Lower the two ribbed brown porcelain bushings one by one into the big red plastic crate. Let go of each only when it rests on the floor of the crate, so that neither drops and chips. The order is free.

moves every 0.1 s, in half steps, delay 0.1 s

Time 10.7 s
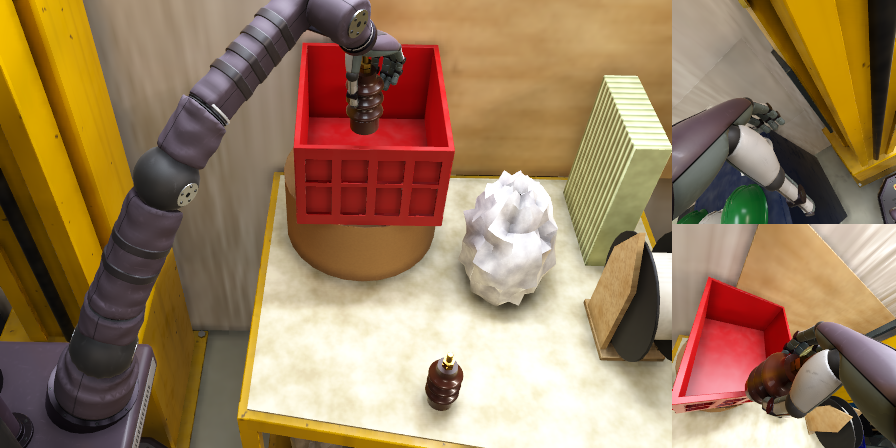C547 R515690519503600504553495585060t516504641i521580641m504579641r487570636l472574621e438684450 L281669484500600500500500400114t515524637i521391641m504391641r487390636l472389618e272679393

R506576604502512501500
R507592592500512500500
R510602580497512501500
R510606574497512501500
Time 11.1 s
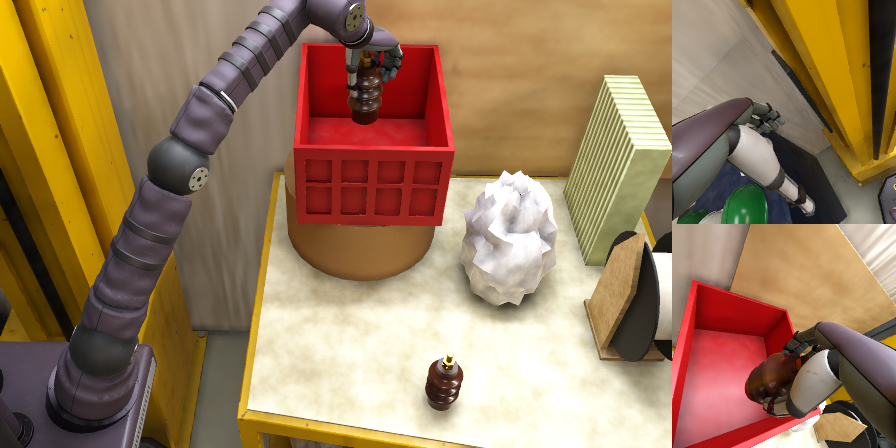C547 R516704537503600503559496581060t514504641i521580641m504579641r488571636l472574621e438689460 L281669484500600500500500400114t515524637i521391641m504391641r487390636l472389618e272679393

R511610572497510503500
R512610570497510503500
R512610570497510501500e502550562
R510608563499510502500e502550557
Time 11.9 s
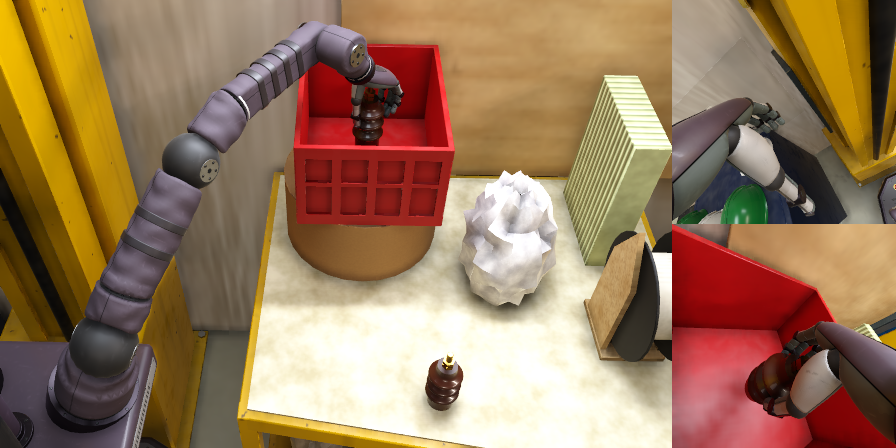C547 R520741559500600500567501574060t514504641i521580641m504579641r488571636l472574621e439702475 L281669484500600500500500400114t515524637i521391641m504391641r487390636l472389618e272679393

R497548501t502543490r500496499
R496532498
R499514497
Rr501498500
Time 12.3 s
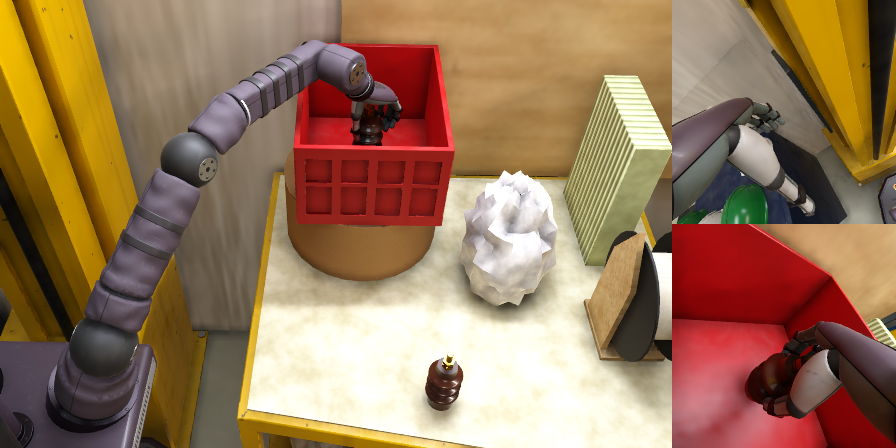C547 R520751559500600500568501574060t515504641i521580641m504579641r487571636l472574621e438701476 L281669484500600500500500400114t515524637i521391641m504391641r487390636l472389618e272679393

hold
R497494497
hold
hold
R497494497
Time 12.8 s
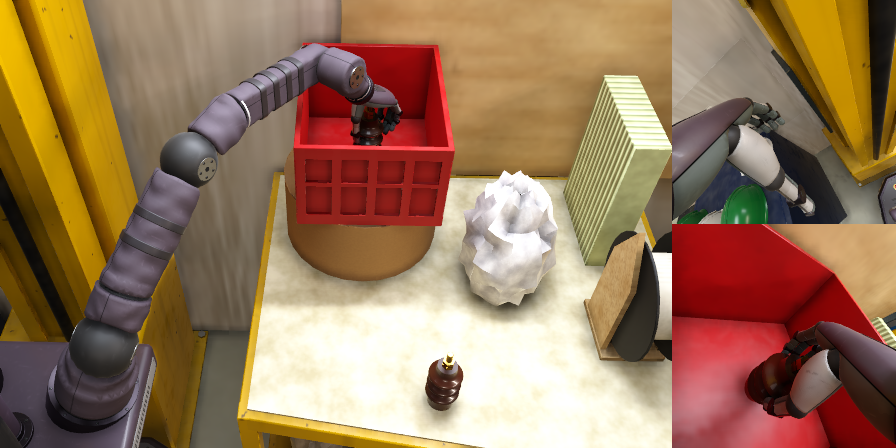C547 R520751559500600500568500574060t515504641i521580641m504579641r488571636l472574621e437701476 L281669484500600500500500400114t515524637i521391641m504391641r487390636l472389618e272679393

R497498497
R499502497
R498504499
R498506499
R496506498
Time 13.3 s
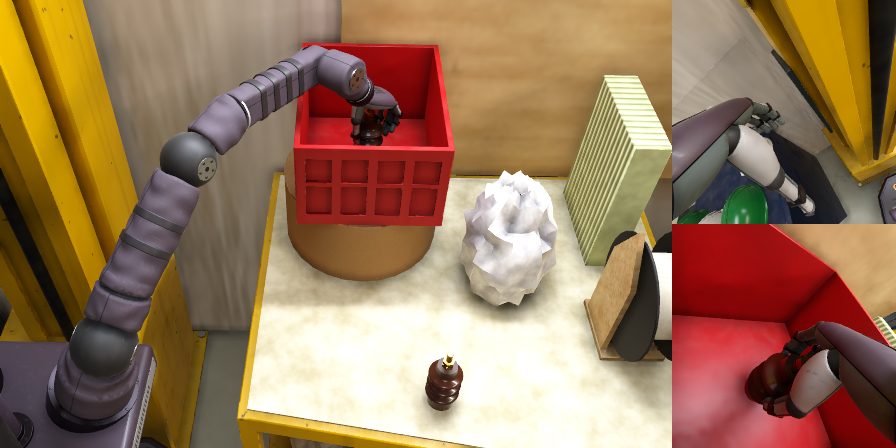C547 R520753559500600500568500574060t515504641i521580641m504579641r488571636l472574621e437701476 L281669484500600500500500400114t515524637i521391641m504391641r487390636l472389618e272679393

R497504497
R497504497
R497504497
R499506497
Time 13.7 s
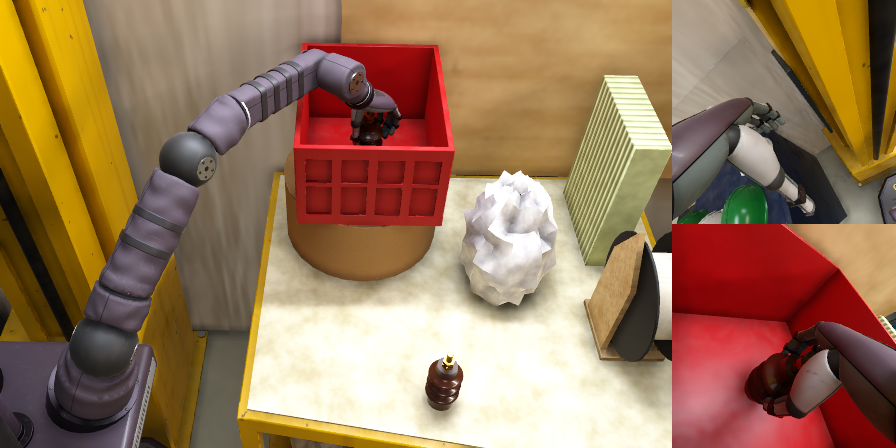C547 R520755559500600500568500574060t515504641i521580641m504579641r488571636l472574621e437701476 L281669484500600500500500400114t515524637i521391641m504391641r487390636l472389618e272679393

R499504497
R499508497
R499512497
R499494497
hold
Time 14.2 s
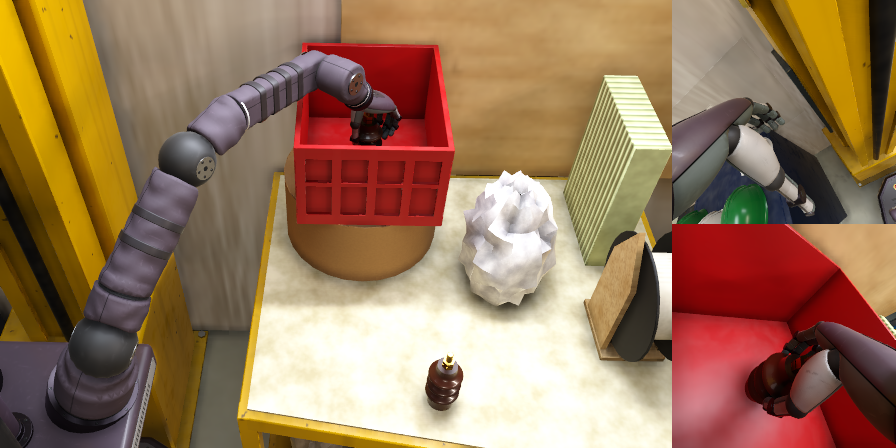C547 R519755560500600500568500574060t515504640i521580641m504579641r488571636l472574621e437701476 L280669484500600500500500400114t515524637i521391641m504391641r487390636l472389618e272679393

hold
Rt503543490
hold
hold
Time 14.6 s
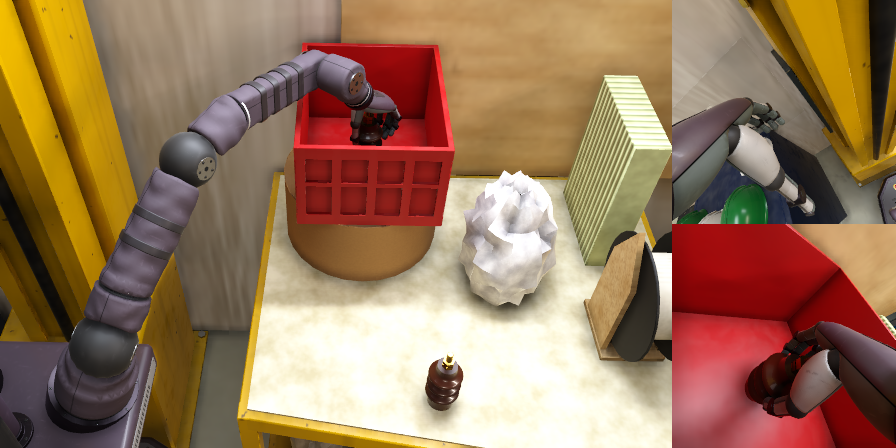C547 R519755559500600500568500574060t516504641i521580641m504579641r488571636l472574621e437701476 L281669484500600500500500400114t515524637i521391641m504391641r487390636l472389618e272679393

R499500497t500528496i498481496m501488497r500499500
Rt499507500i500495500m500497500r500499500
Rt499499500i500501500m500502500r500502500l500502500
Rt499497500i500504500m500504500r500504500l500504500
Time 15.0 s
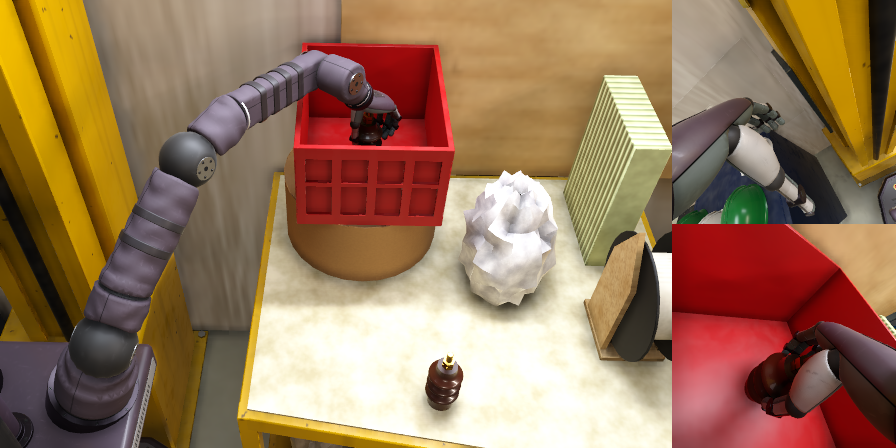C547 R519755559500600500568500574063t516502641i521581641m504580641r487571637l472574621e437701476 L280669484500600500500500400114t515524637i521391641m504391641r487390636l472389618e272679393

Rt499493499i500507499m500507499r500508500l500510500
R499496497t499482498i500519499m500518499r500520500l500523500
R499474497t500475497i500525500m500524500r500528500l500527500
R500446496t500483498i500516500m500517500r500524499
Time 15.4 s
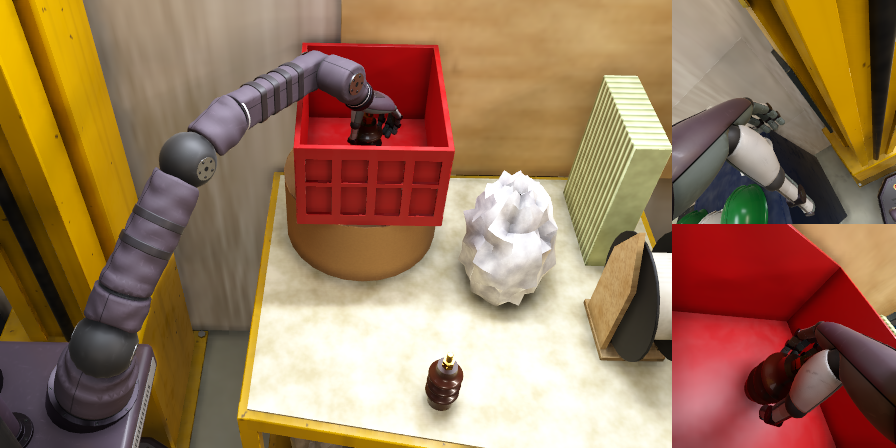C547 R520755559500600500568500574099t515484639i521600641m504598641r487591637l472598622e437701476 L281669484500600500500500400114t515524637i521391641m504391641r487390636l472389618e272679393

R499414493t500494499r500515499
R501394487l500503498
R505382472501502498500
R511378455l500503499
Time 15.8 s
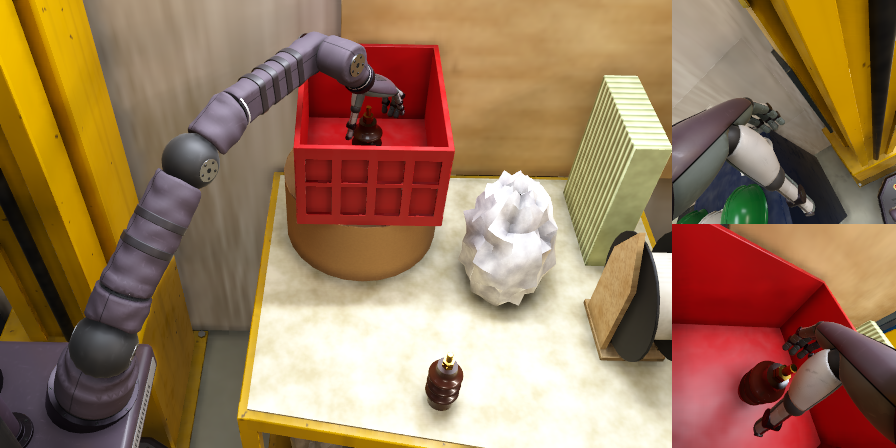C547 R520739558500600500568500574112t515478638i521605641m504605641r487606636l472607620e439701475 L280669484500600500500500400114t515524637i521391641m504391641r487390636l472389618e272679393

R515382435503504499500l500499501
R517392418503504499500
R522404403503506499500l500500501
R525414394
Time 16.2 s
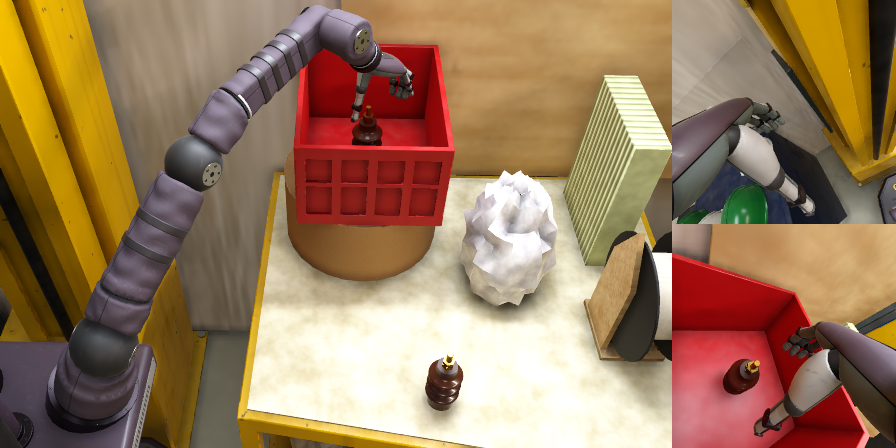C547 R523721546501600501569498572112t515478638i521605641m504605641r487606636l472606621e441697468 L280669484500600500500500400114t515524637i521391641m504391641r487390636l472389618e272679393

R529426386501506498500
R531438381
R533452375501504498500
R535466371501504498500
